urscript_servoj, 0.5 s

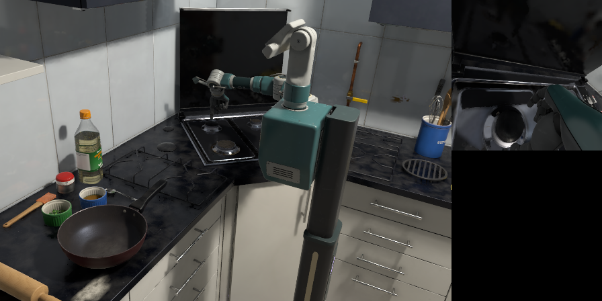R joints 78 65 -81 67 -127 80 -90, 582 -564 975, 6 9 -99, 13 -99 -8, 47, tips 15 4 124, 14 89 124, 6 43 74, -10 41 65, -22 40 58. Torso joints 736. Base. Camera -250 1185 1751, 36 -82 -45, -90 -42 6
servoj([1.3575, 1.1324, -1.4216, 1.1680, -2.2083, 1.3932, -1.5696])
rq_move(131)
set_thumb([0.015, 0.004, 0.124])
set_index([0.014, 0.089, 0.124])
set_middle([0.006, 0.043, 0.074])
set_ring([-0.010, 0.041, 0.065])
set_little([-0.022, 0.040, 0.058])
set_torso([0.736])
set_base([0.000, 0.000, 0.0000])

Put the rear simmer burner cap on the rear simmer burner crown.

servoj([1.3711, 1.0979, -1.4053, 1.1627, -2.2149, 1.3334, -1.6062])
rq_move(152)
set_thumb([0.015, 0.010, 0.114])
set_index([0.015, 0.083, 0.115])
set_little([-0.021, 0.039, 0.059])
set_base([0.000, 0.000, 0.0005])
